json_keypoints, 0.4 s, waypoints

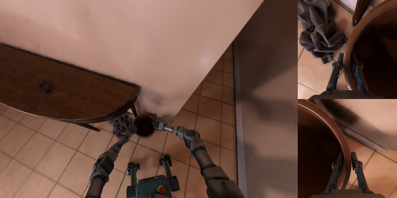R 594 -126 203, 26 0 -97, 0 -100 1, 21. L 589 109 203, 25 1 -97, 2 -100 -1, 21. Base. Head -10 62. Camera 353 -11 1289, 46 -8 -89, -17 -99 0
{"right": {"points": [562.6, -125.6, 318.5, 593.9, -105.5, 202.6, 594.1, -146.7, 202.8]}, "left": {"points": [558.4, 107.7, 319.1, 589.2, 89.0, 202.8, 588.5, 129.7, 203.2]}, "base": [0.0, 0.0, 0.000], "head": [-0.172, 1.083]}

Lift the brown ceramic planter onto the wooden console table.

{"right": {"points": [562.2, -125.5, 318.2, 593.4, -116.3, 202.2, 593.5, -136.3, 202.4]}, "left": {"points": [558.1, 108.4, 318.5, 588.7, 100.3, 202.3, 588.3, 120.3, 202.6]}, "base": [-0.1, 0.4, 0.000]}
